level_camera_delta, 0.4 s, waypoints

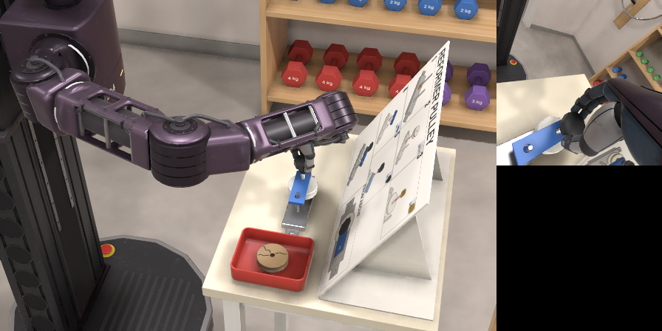R 75 965 1062, 0 100 0, -30 0 95, 29, tips 13 17 105, 20 58 105, 5 59 105, -9 36 47, -18 35 43. Base. Camera 1063, -2 68 74, 100 3 0

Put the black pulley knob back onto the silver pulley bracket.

R500511499500500500485t501520495i499491497m499490496r500500500l500500500 B500500500
